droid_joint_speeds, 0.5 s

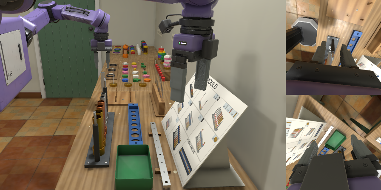R joints 135 31 32 63 104 104 -153, 601 -349 329, 0 0 -100, -77 -64 0, 94. L joints 147 68 39 123 -41 -100 -17, 415 289 235, 1 -1 -100, 100 -5 1, 41. Torso joints 762. Base. Camera 408 -809 498, 17 92 -35, 98 -18 2

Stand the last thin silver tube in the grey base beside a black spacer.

[0.00, 0.00, 0.00, 0.00, 0.00, 0.00, 0.00, 0.00, 0.23, 0.63, -0.12, -0.30, -0.07, -0.65, -0.76, 0.55, 0.000, 0.000, 0.000, 0.000]
